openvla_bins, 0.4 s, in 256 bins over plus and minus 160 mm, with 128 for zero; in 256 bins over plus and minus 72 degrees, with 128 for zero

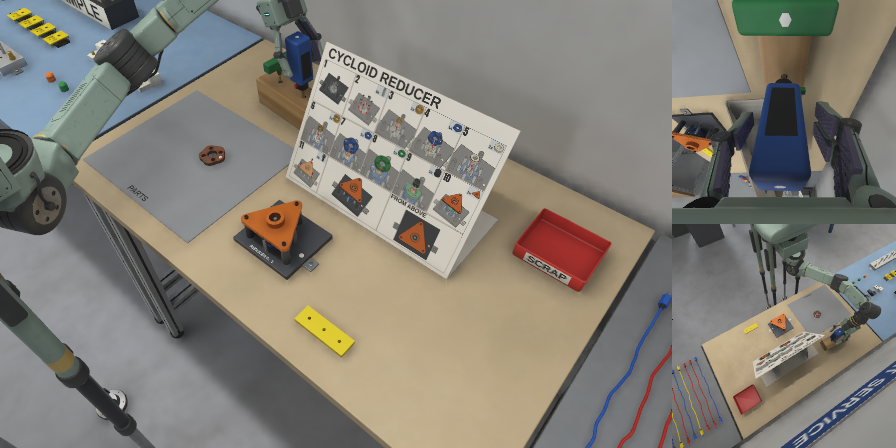R -76 -359 1166, 30 81 51, 72 -54 43, 74. Base. Camera 831, -2 -64 -77

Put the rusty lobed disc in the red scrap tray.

81 99 130 128 126 125 157 128 128 128
